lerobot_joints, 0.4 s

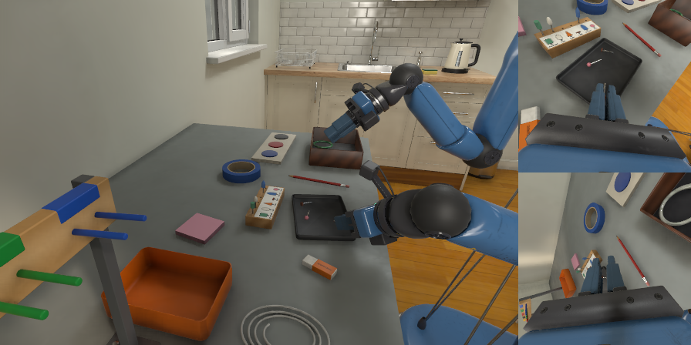R joints -9 2 132 0 -85 -119, 546 -142 138, 75 12 -65, -48 -57 -67, 14. L joints 7 1 110 47 -83 122, 531 110 35, 44 -67 -60, -84 -54 -1, 8. Torso joints 635. Camera 642 657 409, 11 -89 -44, -99 -13 0
{"right_j1.pos": -9.1, "right_j2.pos": 1.9, "right_j3.pos": 132.4, "right_j4.pos": -0.2, "right_j5.pos": -84.7, "right_j6.pos": -118.9, "right_grip.pos": 15, "left_j1.pos": 7.1, "left_j2.pos": 1.3, "left_j3.pos": 109.9, "left_j4.pos": 46.5, "left_j5.pos": -83.4, "left_j6.pos": 122.0, "left_grip.pos": 9, "t1.pos": 635.0}

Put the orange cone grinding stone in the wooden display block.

{"right_j1.pos": -9.0, "right_j2.pos": 1.8, "right_j3.pos": 132.4, "right_j4.pos": -0.2, "right_j5.pos": -84.6, "right_j6.pos": -119.0, "right_grip.pos": 15, "left_j1.pos": 1.5, "left_j2.pos": 8.3, "left_j3.pos": 111.3, "left_j4.pos": 34.6, "left_j5.pos": -91.4, "left_j6.pos": 112.9, "left_grip.pos": 7, "t1.pos": 635.1}
